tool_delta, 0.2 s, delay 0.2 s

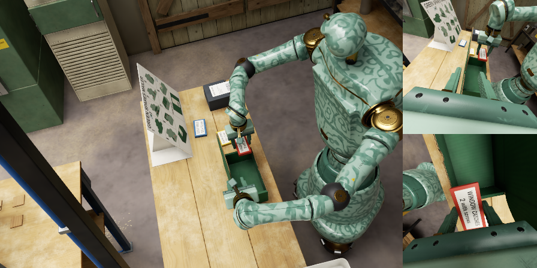R -36 1397 1046, 2 100 1, -97 2 -23, 54. L -64 1261 773, -18 46 87, 98 0 20, 39. Base. Camera 2316, -12 78 62, 99 15 0

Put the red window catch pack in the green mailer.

R611521502499501502490 L500500500 B500500500
